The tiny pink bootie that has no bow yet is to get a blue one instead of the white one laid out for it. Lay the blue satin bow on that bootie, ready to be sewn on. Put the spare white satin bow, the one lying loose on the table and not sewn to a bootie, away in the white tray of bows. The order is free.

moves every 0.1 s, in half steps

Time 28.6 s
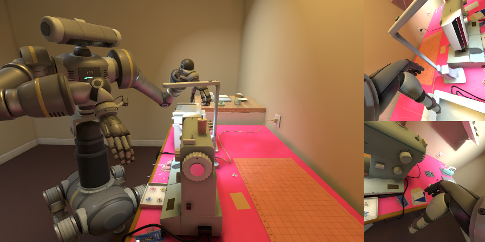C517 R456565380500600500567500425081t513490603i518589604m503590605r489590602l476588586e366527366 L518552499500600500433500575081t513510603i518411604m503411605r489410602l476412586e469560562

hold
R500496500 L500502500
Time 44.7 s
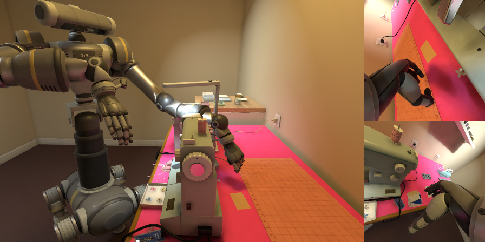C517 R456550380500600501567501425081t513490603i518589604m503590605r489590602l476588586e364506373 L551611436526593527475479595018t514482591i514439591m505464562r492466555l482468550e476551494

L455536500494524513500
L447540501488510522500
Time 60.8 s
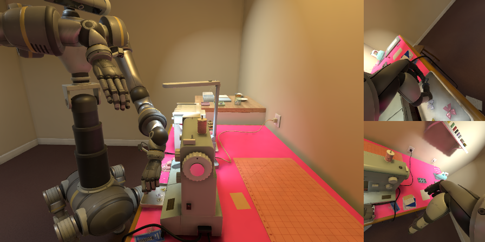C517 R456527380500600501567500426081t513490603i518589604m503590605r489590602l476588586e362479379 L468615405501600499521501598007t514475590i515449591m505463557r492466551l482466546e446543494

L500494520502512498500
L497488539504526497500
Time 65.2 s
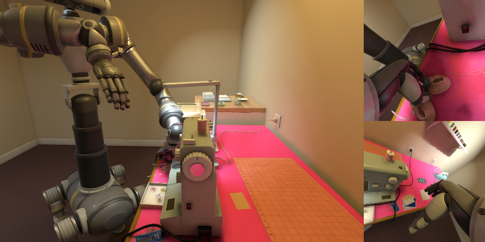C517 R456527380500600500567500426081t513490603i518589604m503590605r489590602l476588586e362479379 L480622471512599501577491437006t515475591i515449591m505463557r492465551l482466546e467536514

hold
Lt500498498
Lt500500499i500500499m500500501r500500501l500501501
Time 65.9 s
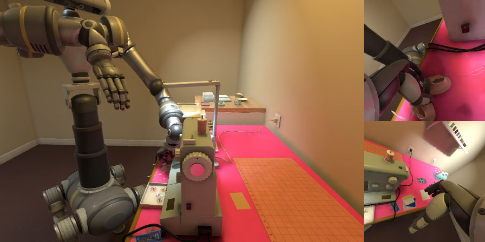C517 R456527380500600500567500426081t513490603i518589604m503590605r489590602l476588586e362479379 L480622471512599501577491437015t514480592i514442591m506463562r492465554l482466547e467536514

Ll500500501
Lr500501501l500500501
Lr500501501l501501502
hold
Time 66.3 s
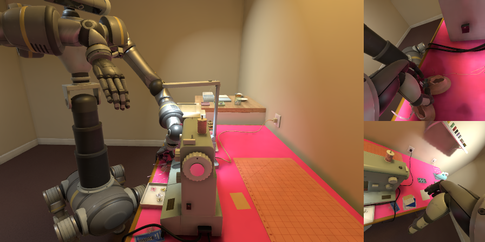C517 R456527380500600500567500426081t513490603i518589604m503590605r489590602l476588586e362479379 L480622471512599501577491437016t514481590i514441591m505463562r492466555l482467550e467536514

Ll500500501
Ll500500501
L500498500
L500490500
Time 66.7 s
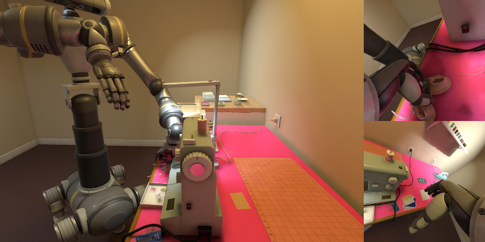C517 R456527380500600500567500426081t513490603i518589604m503590605r489590602l476588586e362479379 L480622471512599501577491437016t514481590i514441591m505463562r492466555l482467550e467536514

L500478500
L498466500
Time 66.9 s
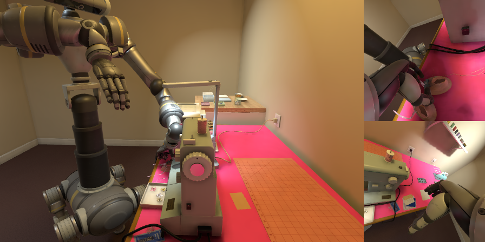C517 R456527380500600501567500426081t513490603i518589604m503590605r489590602l476588586e362479379 L480619471512599501577491437016t514481590i514441591m505463562r492466555l482467550e467535515

L494458501
L472452501
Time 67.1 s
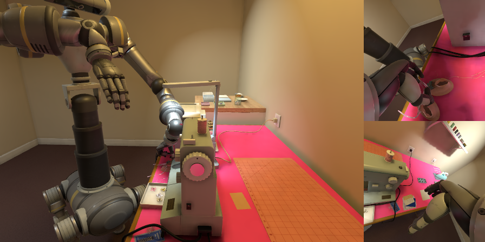C517 R456527380500600501567500426081t513490603i518589604m503590605r489590602l476588586e362479379 L479615471512599501577491437016t514481590i514441591m505463562r492466555l482467550e469534518

L445448502
L428450505
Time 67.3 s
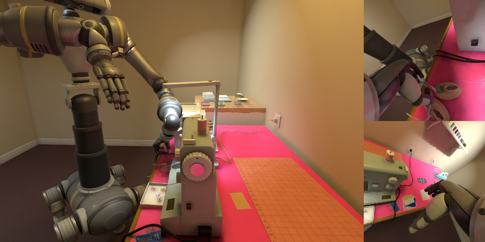C517 R456527380500600501567500426081t513490603i518589604m503590605r489590602l476588586e362479379 L476611471512599501577491437016t514481590i514441591m505463562r492466555l482467550e469534523

L424458505
L440470503
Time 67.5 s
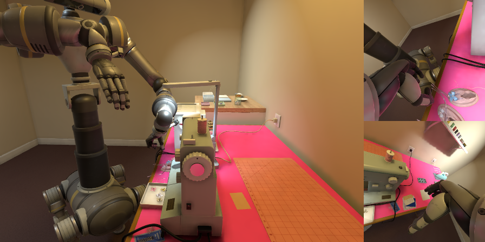C517 R456527380500600501567500426081t513490603i518589604m503590605r489590602l476588586e362479379 L466604472513599501577491437016t514481590i514441591m505463562r492466555l482467550e469535527

L458480501
L478490502
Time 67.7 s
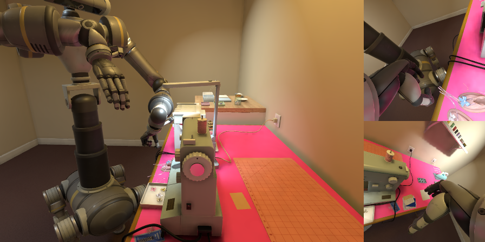C517 R456527380500600501567500426081t513490603i518589604m503590605r489590602l476588586e362479379 L462602472513599501577491437016t514481590i514441591m505463562r492466555l482467550e468535528

hold
hold
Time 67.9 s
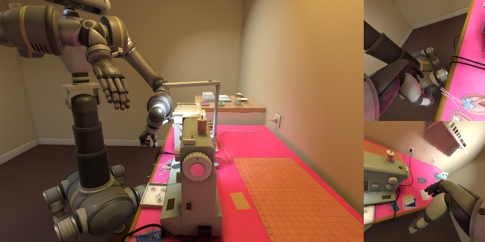C517 R456527380500600501567500426081t513490603i518589604m503590605r489590602l476588586e362479379 L460602472513599501577491437016t514481590i514441591m505463562r492466555l482467550e468535528

hold
hold
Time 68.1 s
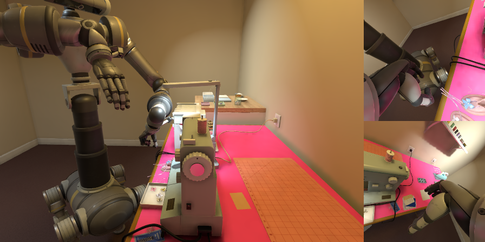C517 R456527380500600501567500426081t513490603i518589604m503590605r489590602l476588586e362479379 L460602472512599501577491437016t514481590i514441591m505463562r492466555l482467550e468535528

hold
hold
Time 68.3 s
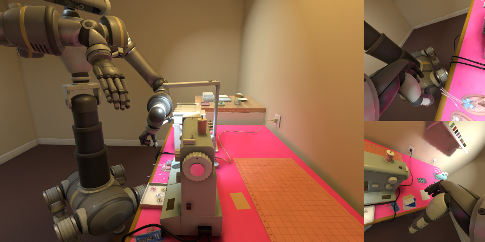C517 R456527380500600500567500426081t513490603i518589604m503590605r489590602l476588586e362479379 L460602472512599501577491437016t514481590i514441591m505463562r492466555l482467550e468535528

hold
hold
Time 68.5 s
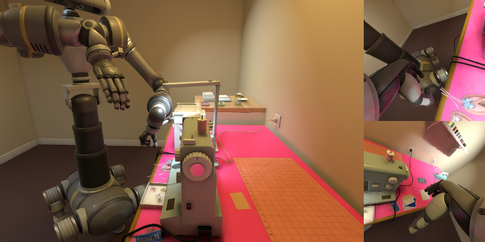C517 R456527380500600500567500426081t513490603i518589604m503590605r489590602l476588586e362479379 L460602472512599501577491437016t514481590i514441591m505463562r492466555l482467550e468535528

done
